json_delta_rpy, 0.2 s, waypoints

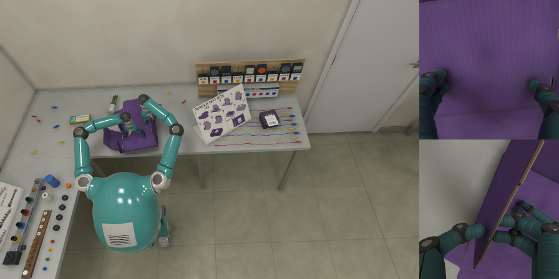R 570 -125 137, -1 0 -100, -59 81 1, 8, tips 0 -14 126, 12 14 130, -12 10 128. L 534 21 17, 1 0 -100, -1 100 0, 118, tips 0 67 145, 12 -69 146, -12 -68 146. Base. Camera -597 -571 1646, 55 2 -83, -2 -100 -4

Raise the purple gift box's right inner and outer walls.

{"right": {"position": {"x": 40.3, "y": -5.9, "z": -1.8}, "rotation": {"roll": -0.3, "pitch": -0.2, "yaw": -16.3}, "grip": 0.08, "thumb": {"thumb_x": 0.0, "thumb_y": -3.0, "thumb_z": 2.4}, "index": {"index_x": 0.0, "index_y": 0.6, "index_z": 0.6}, "middle": {"middle_x": 0.0, "middle_y": 3.8, "middle_z": 1.9}}, "left": {"position": {"x": 1.6, "y": 3.1, "z": -20.7}, "rotation": {"roll": -0.2, "pitch": 0.6, "yaw": -0.8}, "grip": 0.82, "thumb": {"thumb_x": 0.0, "thumb_y": -9.5, "thumb_z": 2.1}, "index": {"index_x": 0.0, "index_y": 7.4, "index_z": 1.8}, "middle": {"middle_x": 0.0, "middle_y": 8.4, "middle_z": 2.2}}}
